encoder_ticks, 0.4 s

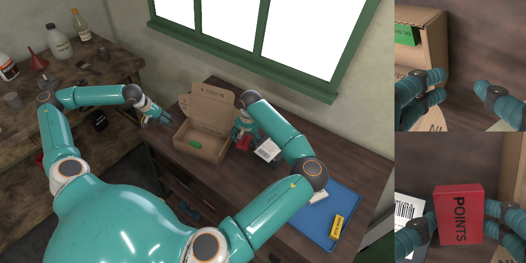R joints 115 58 -75 89 96 -90 -35, 572 -147 939, 8 1 -100, -4 100 1, 40, tips 0 -29 145, 12 28 146, -12 28 147. L joints 98 85 -62 121 86 -68 -24, 520 207 933, 37 -22 -90, -1 97 -24, 27, tips 0 23 145, 12 -22 147, -12 -22 147. Torso joints 396. Base. Camera -66 -305 1735, 57 34 -75, 47 -88 -4
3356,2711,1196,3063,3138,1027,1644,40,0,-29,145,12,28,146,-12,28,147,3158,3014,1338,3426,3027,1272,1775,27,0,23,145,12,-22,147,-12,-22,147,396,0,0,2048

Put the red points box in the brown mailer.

3388,2516,1179,2922,3118,1034,1697,25,0,-20,143,12,22,145,-12,22,145,3153,3012,1335,3425,3025,1276,1774,28,0,23,145,12,-22,147,-12,-22,147,398,0,0,2048
